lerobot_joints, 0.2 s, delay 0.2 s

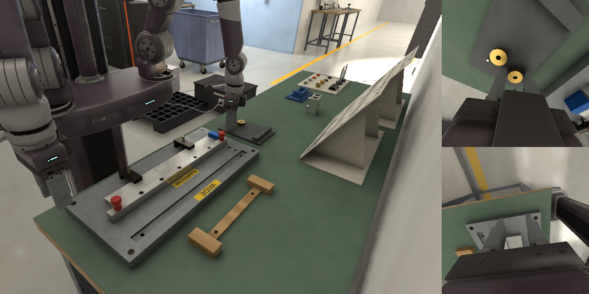R joints 25 9 21 120 0 30 -116, 332 -316 88, 0 0 -100, -100 -1 0, 42. L joints 23 18 30 119 -1 13 1, 321 299 3, -1 0 -100, 40 -92 0, 37. Torso joints 735. Base. Camera 799 -440 453, -48 69 -54, 80 60 5
{"right_j1.pos": 25.3, "right_j2.pos": 9.1, "right_j3.pos": 21.0, "right_j4.pos": 119.9, "right_j5.pos": 0.3, "right_j6.pos": 30.0, "right_j7.pos": -116.1, "right_grip.pos": 45, "left_j1.pos": 22.8, "left_j2.pos": 18.0, "left_j3.pos": 30.3, "left_j4.pos": 118.9, "left_j5.pos": -0.6, "left_j6.pos": 13.1, "left_j7.pos": 1.2, "left_grip.pos": 39, "t1.pos": 735.1, "forward.pos": 0.0, "left.pos": 0.0, "turn_left.pos": 0.0}

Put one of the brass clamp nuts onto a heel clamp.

{"right_j1.pos": 25.2, "right_j2.pos": 9.1, "right_j3.pos": 21.0, "right_j4.pos": 119.9, "right_j5.pos": 0.3, "right_j6.pos": 30.0, "right_j7.pos": -116.1, "right_grip.pos": 45, "left_j1.pos": 22.8, "left_j2.pos": 18.5, "left_j3.pos": 30.6, "left_j4.pos": 118.7, "left_j5.pos": -0.7, "left_j6.pos": 12.5, "left_j7.pos": 1.6, "left_grip.pos": 39, "t1.pos": 735.1, "forward.pos": 0.1, "left.pos": 0.1, "turn_left.pos": 0.0}
